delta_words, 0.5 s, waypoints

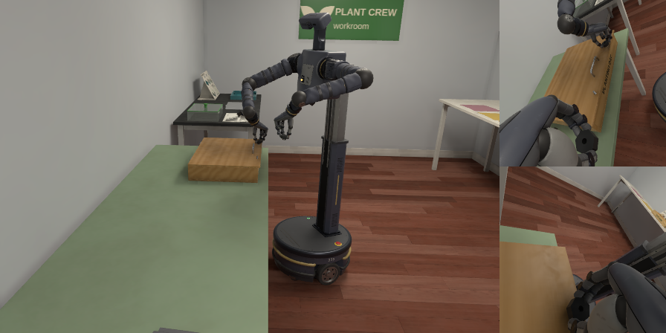R 67 668 2388, 0 100 0, 70 0 71, 26, tips 15 24 124, 24 64 125, 6 66 125, -10 40 58, -21 41 53. L 181 505 1910, 0 100 0, 60 0 -80, 26, tips 15 -25 124, 24 -66 125, 6 -66 125, -10 -43 56, -22 -42 51. Base. Camera 1588, 1 33 94, 100 -2 0

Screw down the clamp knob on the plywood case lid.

R right 1 cw 27 close 15t501515497i499493498m500493497r499501499l500501499 L right 0 close 15t500479494i499507498m499512495r500500500l501501501 B500500500
